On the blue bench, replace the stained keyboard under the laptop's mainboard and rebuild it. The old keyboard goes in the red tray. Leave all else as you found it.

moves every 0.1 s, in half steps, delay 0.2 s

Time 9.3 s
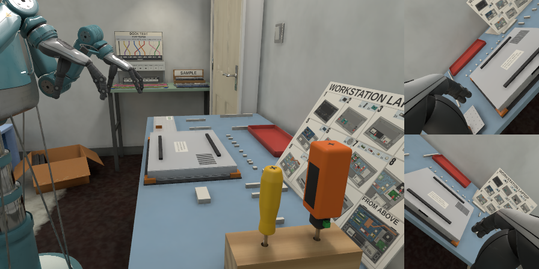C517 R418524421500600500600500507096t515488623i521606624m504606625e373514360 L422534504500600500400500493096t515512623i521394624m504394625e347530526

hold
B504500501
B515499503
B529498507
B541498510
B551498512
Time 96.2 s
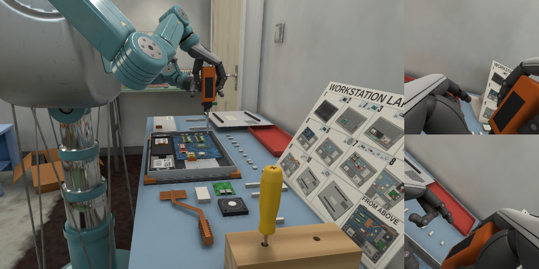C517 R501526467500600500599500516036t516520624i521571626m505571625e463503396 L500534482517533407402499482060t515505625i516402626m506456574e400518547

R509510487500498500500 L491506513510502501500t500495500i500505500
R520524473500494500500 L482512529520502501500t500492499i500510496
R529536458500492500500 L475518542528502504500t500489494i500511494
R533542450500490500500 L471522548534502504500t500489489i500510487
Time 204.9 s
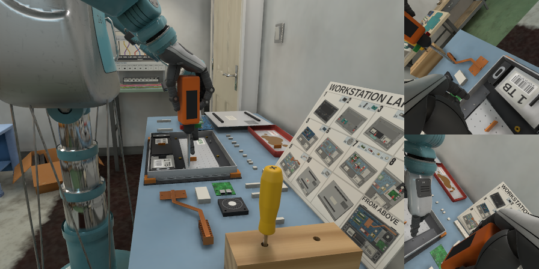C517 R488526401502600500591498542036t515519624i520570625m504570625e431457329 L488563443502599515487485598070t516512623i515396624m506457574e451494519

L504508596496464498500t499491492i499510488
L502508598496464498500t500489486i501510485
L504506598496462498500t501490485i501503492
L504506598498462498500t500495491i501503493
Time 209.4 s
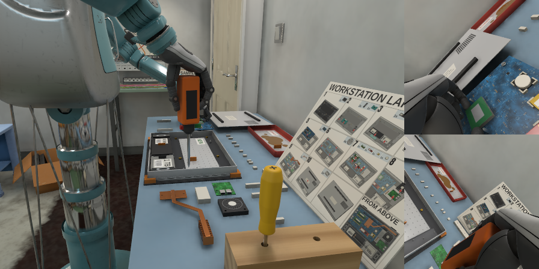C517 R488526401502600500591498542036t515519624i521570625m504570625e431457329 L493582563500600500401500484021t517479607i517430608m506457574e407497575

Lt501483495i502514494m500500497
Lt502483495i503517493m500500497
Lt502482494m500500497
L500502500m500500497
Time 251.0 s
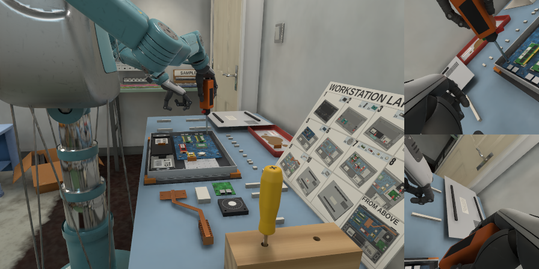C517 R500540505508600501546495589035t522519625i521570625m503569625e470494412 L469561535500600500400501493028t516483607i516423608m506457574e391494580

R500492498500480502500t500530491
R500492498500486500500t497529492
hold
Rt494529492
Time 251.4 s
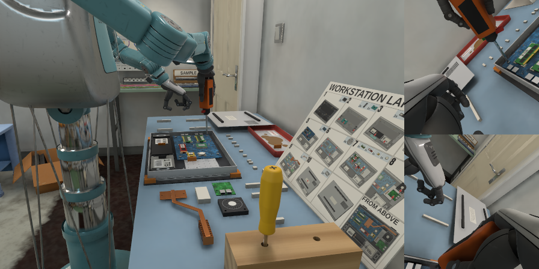C517 R501539505507600503530495595034t528520624i519570625m503567624e473491410 L469561535500600500400501493028t516483607i516423608m506457574e391494580

R500500500500500502500
Rt493529492
hold
Rt494529492m501493498
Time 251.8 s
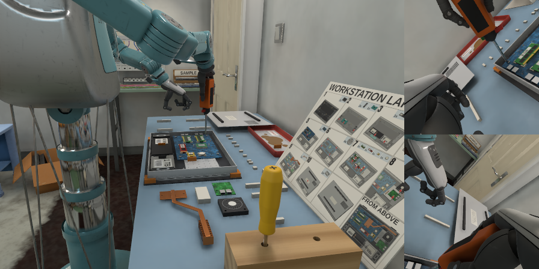C517 R501539505507600503525495597034t525520624i519570625m503568625e473490410 L469561535501600500400501493028t516483607i516423608m506457574e391494580

R500492498
R501476492500504500500
R503466480500512500500t497530491i501480494
R507476460500524500500
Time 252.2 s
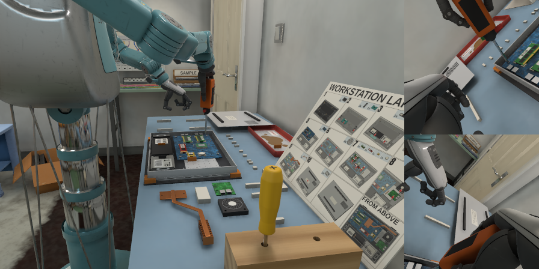C517 R501538505506600504525495597035t519519625i519570625m503570625e473490410 L469561535501600500400501493028t516483607i516423608m506457574e391494580

R510492445500534500500
R510498439500538500500
R510498439500538500500
R510498441498538500500
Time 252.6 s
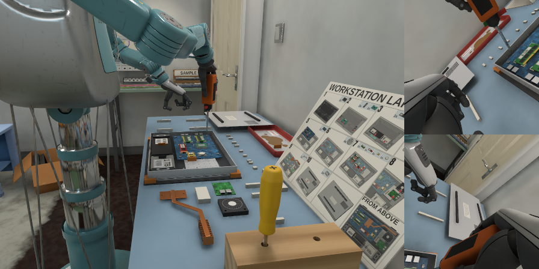C517 R502534497507600503540495591036t516520625i520570625m504571626e473491403 L469561535501600500400501493028t516483607i516423608m506457574e391494580

R510500439498538500500
R512498439500538500500
R510498439500538500500
R510498441498538500500
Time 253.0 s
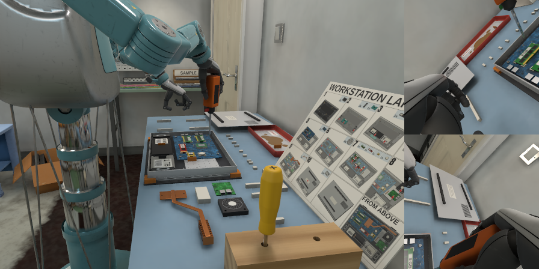C517 R504534486507600501561495579036t516520625i520570625m504571626e470495394 L469561535501600500400501493028t516483607i516423608m506457574e391494580

R510500439498538500500t499529491m501490496e490504469
R510500439498536500500
R512498439498536500500
R512498441500538500500
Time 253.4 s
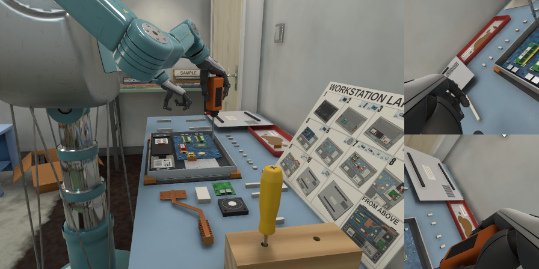C517 R506534471507600498583495556036t515519625i520570625m504571626e466497387 L469561535501600500400501493028t516483607i516423608m506457574e391494580

R510502447500534500500
R507510460498526500500
R504512474498516500500t503530491i500481494
R503508486500508500500
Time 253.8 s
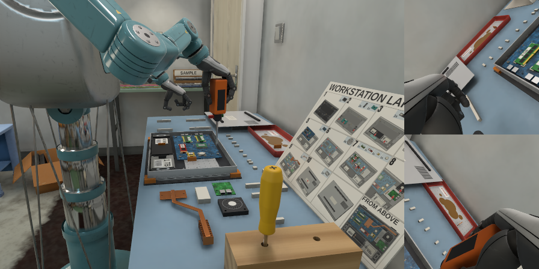C517 R509534459507600497594495533036t513519624i520570625m504571625e463499382 L469561535501600500400501493028t516483607i516423608m506457574e391494580

R500504494500504500500
R500502498
Rt505530492
R500498500
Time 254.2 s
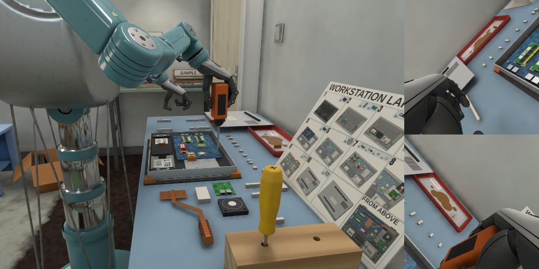C517 R509536455506600496597495525036t512519624i520570625m505571625e462500381 L469561535501600500400501493028t516483607i516423608m506457574e391494580

hold
hold
R500496500496500500500
R502496502492500499500
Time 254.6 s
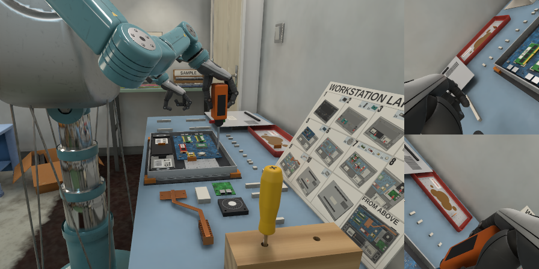C517 R509537455506600496597495525036t514519624i520570625m505571625e462500381 L469561535501600500400501493028t516483607i516423608m506457574e391494580

R502496504
R500498502496502500500
hold
R500498500500500500500
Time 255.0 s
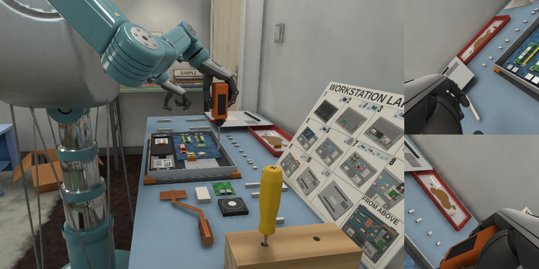C517 R509536455506599492597496525036t514519624i520570625m505571625e463500382 L469561535501600500400501493028t516483607i516423608m506457574e391494580

Rt505530491m499490497
hold
R498498500
R498502500
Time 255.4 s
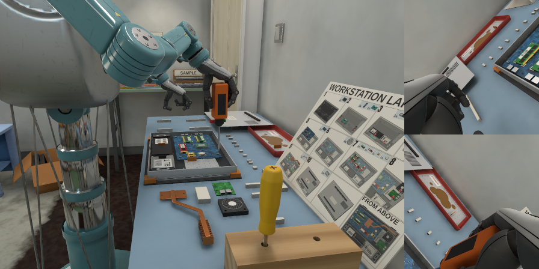C517 R509536455506599491597496524036t514519624i520570625m505571625e463500383 L469561535501600500400501493028t516483607i516423608m506457574e391494580

R498506500500500502500
R500508500
R500508502
R498508502
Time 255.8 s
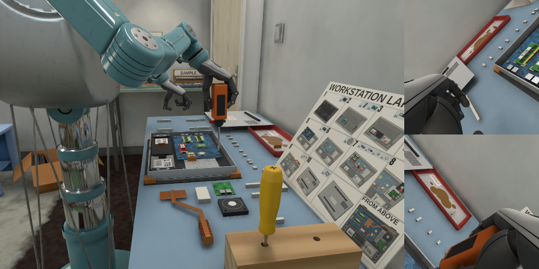C517 R509537455506599491597496524036t516519624i520570625m503570625e463500383 L469561535501600500400501493028t516483607i516423608m506457574e391494580

R498510500
R500514500
R500520498
Rt502530491m501491497
